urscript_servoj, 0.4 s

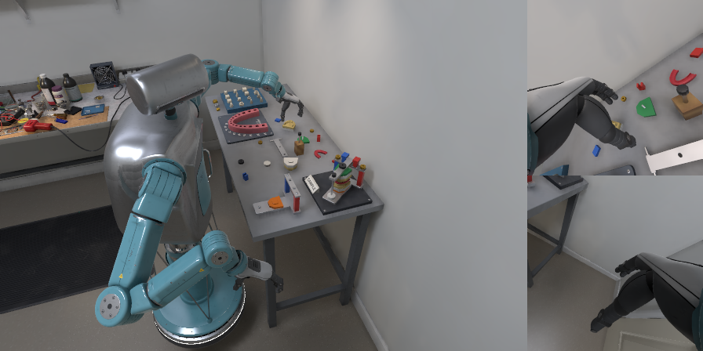R joints -26 47 44 144 58 -86 18, 318 -395 111, -9 0 -100, 100 0 -9, 96, tips 15 -12 123, 21 106 124, 4 106 125. L joints 97 82 -93 104 58 -61 56, 517 485 140, 0 -1 -100, -91 -41 0, 79, tips 15 0 125, 24 -94 125, 7 -94 125. Torso joints 269. Base. Camera 342 -912 963, 2 76 -65, 100 -5 -4
servoj([-0.4527, 0.8231, 0.7622, 2.5111, 1.0084, -1.5096, 0.3219]) # right
rq_move(0) # right
set_thumb([0.015, -0.012, 0.123]) # right
set_index([0.021, 0.106, 0.124]) # right
set_middle([0.004, 0.106, 0.125]) # right
servoj([1.6860, 1.4262, -1.6270, 1.8132, 1.0206, -1.0612, 0.9796]) # left
rq_move(44) # left
set_thumb([0.015, 0.000, 0.125]) # left
set_index([0.024, -0.094, 0.125]) # left
set_middle([0.007, -0.094, 0.125]) # left
set_torso([0.269])
set_base([0.000, 0.000, 0.0000])

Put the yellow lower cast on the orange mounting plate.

servoj([-0.4520, 0.8240, 0.7613, 2.5104, 1.0082, -1.5094, 0.3223]) # right
servoj([1.6351, 1.3502, -1.5906, 1.4695, 0.9742, -1.1465, 1.1623]) # left
set_base([0.000, 0.000, 0.0001])
